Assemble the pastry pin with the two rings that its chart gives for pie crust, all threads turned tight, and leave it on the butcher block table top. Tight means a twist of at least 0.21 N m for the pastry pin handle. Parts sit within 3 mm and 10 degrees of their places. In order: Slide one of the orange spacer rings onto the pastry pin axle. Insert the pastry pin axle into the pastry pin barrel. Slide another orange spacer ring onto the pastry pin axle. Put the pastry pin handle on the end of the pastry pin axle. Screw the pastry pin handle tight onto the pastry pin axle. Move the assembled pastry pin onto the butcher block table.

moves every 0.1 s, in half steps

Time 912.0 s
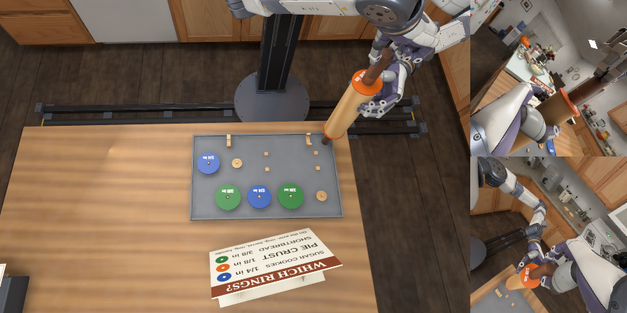C569 R575615345500600500594500535021t515529624i524565625m506565625r490541565l479539559e508608384 L577648345402500481481500598053t516486624i525419626m507418625r490457556l478458551e685665424

Rt501511497i499495498l501500497
Rt501511497i499494498m500494498r500500497l501500497
R499500498500524500500r500500497l501501498
R501500497500562500500l500500498e425500497
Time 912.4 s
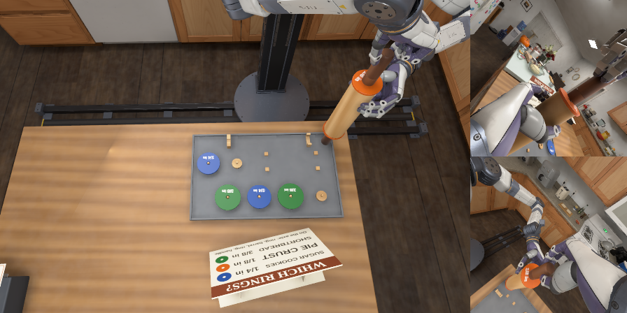C569 R575615344500600500597500525020t515529624i524565625m506565625r490540561l479540555e506608384 L577648345402500481481500598053t516486624i525419626m507418625r490457556l478458551e685665424

R497500499500594500500r500500497l500500498
R496500500500612500500t502512497m500493498l500500498
R498500501499618498500t502514496i499493498r500500497l500501498e429458528
R502500499499620498500t502516495i499492498m499492497l500501498
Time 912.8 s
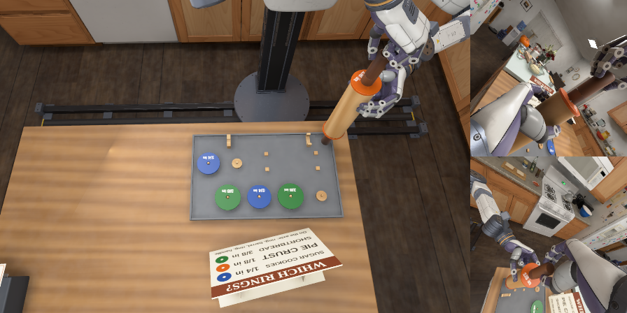C569 R575615344500600500587500451020t515529624i524564625m507565625r491540558l479540553e489604387 L576648345402500481481501598053t516486624i525419626m507418625r490457556l478458551e685665424

R504502500500620500500r499501498
R504502498500622500500l500501499e522426541
R501500497500620500500m500492497l500501499
R501500497500620500500r500501499
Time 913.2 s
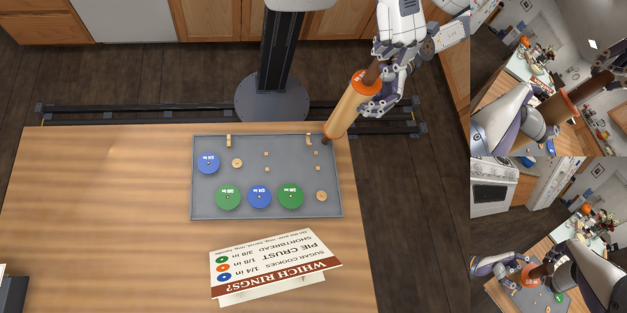C569 R575615345500600501522501402020t515530624i524564625m506564625r490541557l478541551e492590394 L576648345402500481481501598053t516486624i525418626m507418626r490457556l478458551e685665424

R501500497500620500500t501510498i499495499m500495499e595450533
R501500497500620500500t501511497m500494498r500501499
R501500497500616500500t502513497i498494499r500502499
R501502497500608500500t502511497i499495499m500495498r500501499
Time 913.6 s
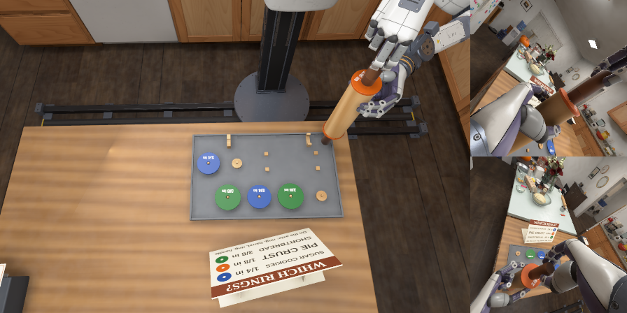C569 R575615345501600500444501417020t515529624i524564625m506564625r490543556l478541551e512583400 L576648345402500481481501598053t516486624i525418626m507418625r490457556l478458551e685665424

R499502498501582502500t501506499i499498499m500498499e593512515
R500502500501550502500t500500499i501500500m500501500r500499501
R498502501500522500500t500498500i500503500m500503500
Rt500496500i500505500m500505500
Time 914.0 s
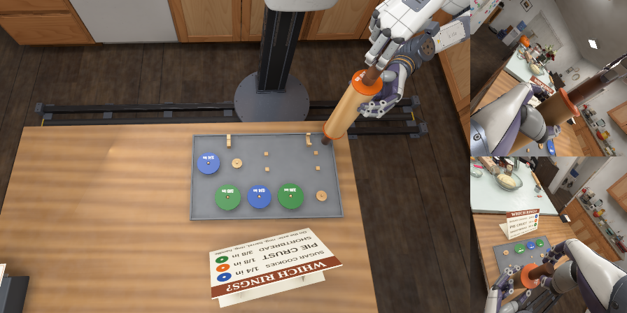C569 R575615345501600500420501440024t515526624i525566625m506566625r490542557l478541551e526585402 L577648345402500481481501598053t516486624i525419626m507418625r490457556l478458551e685665424

R497502497500486500500t500494500i500508500m500507500r500499502l500499501
R499502498500458500500t500494500i500506500l500499503
R499500498500426500500r500499506l501497504
R500500500500404500500t501499500i499501500l501499505e395490488
